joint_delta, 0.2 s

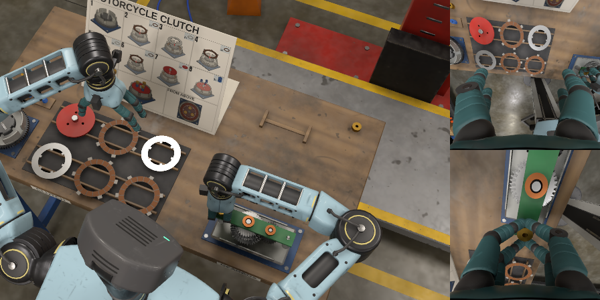R joints 88 38 -88 124 -91 91 78, 359 -84 95, 0 0 -100, -99 -12 0, 0, tips 19 -5 131, 19 6 131, -19 5 131, -19 -6 131. L joints 127 48 -98 99 -62 105 -36, 432 200 308, 0 0 -100, 0 -100 0, 112, tips 19 66 131, 19 -66 131, -19 -66 131, -19 66 131. Torso joints 688. Base. Camera -135 -223 1466, 43 12 -90, 29 -96 1

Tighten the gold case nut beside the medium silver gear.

R513500496499513499848500t500508497i500487494m500487494r500512494 L503496502493503505498500 T495 B500500500
